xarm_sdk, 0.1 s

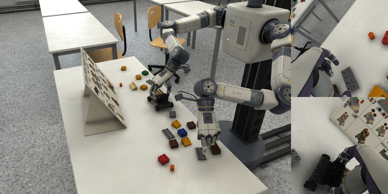R 603 44 819, 0 -2 -100, 100 0 0, 57, tips 15 9 124, 24 82 125, 7 82 125, -10 42 56, -22 42 51. L 616 419 808, 0 -1 -100, -38 -93 1, 44, tips 15 -6 120, 15 -87 121, 6 -44 74, -10 -40 66, -22 -39 60. Base. Camera 1066 959 1455, -32 -78 -53, -92 39 -2
right.set_servo_cartesian([603.3, 44.1, 819.4, -179.9, 0.9, 89.8])
right.set_gripper_position(509)
right.move_thumb(14.7, 9.2, 124.4)
right.move_index(24.2, 81.6, 125.3)
right.move_middle(6.5, 81.7, 124.9)
right.move_ring(-10.0, 42.4, 55.9)
right.move_little(-21.8, 41.5, 50.7)
left.set_servo_cartesian([615.7, 419.0, 808.4, 179.6, 0.0, -22.2])
left.set_gripper_position(388)
left.move_thumb(15.2, -6.5, 119.7)
left.move_index(15.1, -86.9, 121.1)
left.move_middle(6.2, -43.7, 74.2)
left.move_ring(-10.0, -40.0, 66.1)
left.move_little(-21.6, -39.1, 59.6)
base.move(0.0, 0.0, 0.0)

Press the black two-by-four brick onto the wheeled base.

right.set_servo_cartesian([604.3, 44.0, 817.3, -179.9, 0.9, 89.8])
right.set_gripper_position(380)
right.move_thumb(17.2, 45.6, 117.3)
right.move_index(22.6, 63.4, 122.4)
right.move_middle(5.9, 63.3, 120.1)
right.move_ring(-10.1, 42.6, 55.8)
right.move_little(-21.1, 40.7, 51.4)
left.set_servo_cartesian([615.8, 419.0, 808.3, 179.6, 0.0, -22.2])
left.set_gripper_position(385)
left.move_thumb(15.2, -6.4, 119.7)
left.move_middle(6.4, -43.8, 74.0)
left.move_ring(-10.3, -40.1, 66.5)
left.move_little(-21.4, -39.2, 59.5)
base.move(-0.1, 0.0, 0.0)
